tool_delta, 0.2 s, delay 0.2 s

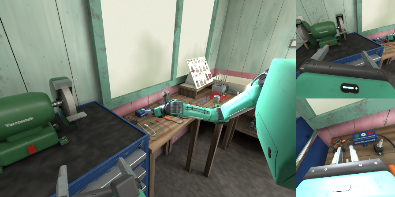R 7 429 773, -73 40 56, 64 10 76, 26. L -111 256 207, -54 7 84, 81 34 48, 110. Base. Camera 539, 0 40 92, 100 -1 0

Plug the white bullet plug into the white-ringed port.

R491489501483472498500 L500500500500500500500 B500500500
